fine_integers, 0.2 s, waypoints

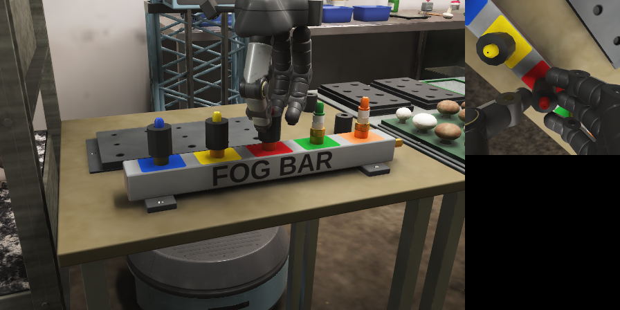R 822 -85 108, 1 0 -100, -75 66 -1, 26, tips 0 -24 175, 30 12 175, 0 26 178, -30 13 174. Camera 1384 -299 293, -89 25 -39, 27 96 0
82240,-8493,10813,-12973,28495,-93,2638,0,-2357,17481,3034,1213,17455,0,2612,17828,-3034,1329,17412

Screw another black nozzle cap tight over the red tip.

82019,-8314,10809,-6447,30640,-61,1174,0,-968,17033,3034,1423,17559,0,1302,17475,-3034,1540,17572
